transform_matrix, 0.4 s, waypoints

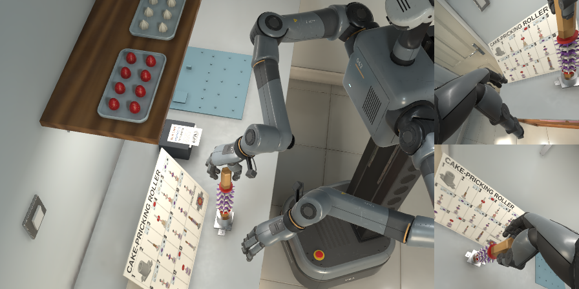R 589 95 1111, -8 6 -100, 84 -54 -9, 39, tips 16 18 123, 26 75 125, 6 74 125, -13 41 60. L 530 302 1049, 1 0 -100, -100 0 -1, 96, tips 17 13 122, 29 -106 123, 6 -107 125, -18 -107 121. Base. Camera 841 835 2437, -16 -53 -83, -96 28 1
right matrix: 0.540 0.839 -0.075 0.589 0.842 -0.537 0.055 0.095 0.006 -0.093 -0.996 1.111; gripper: 0.039; thumb: 0.016 0.018 0.123; index: 0.026 0.075 0.125; middle: 0.006 0.074 0.125; ring: -0.013 0.041 0.060
left matrix: 0.000 -1.000 0.007 0.530 -1.000 0.000 0.002 0.302 -0.002 -0.007 -1.000 1.049; gripper: 0.096; thumb: 0.017 0.013 0.122; index: 0.029 -0.106 0.123; middle: 0.006 -0.107 0.125; ring: -0.018 -0.107 0.121
base: 0.000 0.000 0.000

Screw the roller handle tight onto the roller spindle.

right matrix: -0.197 0.977 -0.083 0.589 0.980 0.197 -0.012 0.094 0.005 -0.084 -0.996 1.111; gripper: 0.043; thumb: 0.017 0.017 0.123; index: 0.026 0.076 0.125; middle: 0.006 0.076 0.125; ring: -0.013 0.040 0.066
left matrix: 0.001 -1.000 0.000 0.530 -1.000 -0.001 0.000 0.300 0.000 0.000 -1.000 1.049
